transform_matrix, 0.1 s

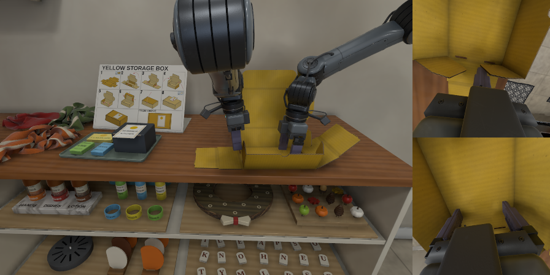R 229 -30 15, 0 6 -100, 100 4 0, 94. L 204 145 54, 1 -15 -99, -100 -4 0, 0. Base. Camera -456 219 383, 91 4 -41, 4 -100 -1
right matrix: -0.035 0.999 -0.003 0.229 0.998 0.035 0.061 -0.030 0.061 0.000 -0.998 0.015; gripper: 0.094
left matrix: 0.037 -0.999 0.007 0.204 -0.988 -0.038 -0.151 0.145 0.152 -0.001 -0.988 0.054; gripper: 0.000
base: 0.000 0.000 0.000

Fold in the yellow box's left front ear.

right matrix: -0.034 0.999 -0.006 0.228 0.997 0.034 0.072 -0.030 0.072 -0.003 -0.997 0.005
left matrix: 0.037 -0.999 0.010 0.213 -0.992 -0.038 -0.120 0.186 0.121 -0.005 -0.993 0.060; gripper: 0.001
